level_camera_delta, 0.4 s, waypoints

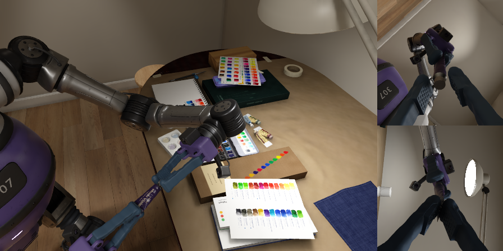R -106 496 294, 67 -27 69, -16 -96 -23, 2. L -50 475 353, -68 21 -70, 52 -54 -66, 23. Camera 726, 0 67 74, 100 0 0

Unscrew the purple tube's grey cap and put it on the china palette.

R500500500500500500498 L500500500471509469500
